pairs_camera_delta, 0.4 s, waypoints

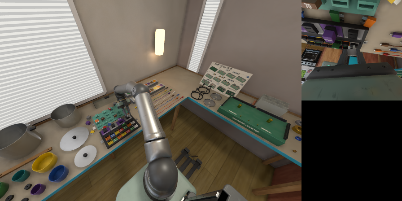R -203 119 884, 33 93 14, 68 -34 65, 27. Base. Camera 773, 0 -73 -68

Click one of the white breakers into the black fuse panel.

position x=+24 y=+25 z=-10 rotation rx=-1.1 ry=+14.8 rz=-8.8 grip=-27
